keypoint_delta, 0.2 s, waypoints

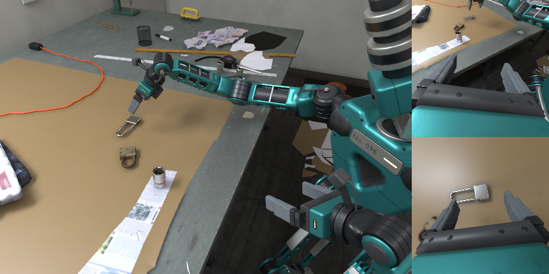R -243 616 1003, -50 84 21, 38 0 93, 94. L 181 503 448, -50 39 78, 86 12 49, 94. Camera 720, 0 61 79, 100 -1 0

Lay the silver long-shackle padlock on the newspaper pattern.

R500515500 L500514500
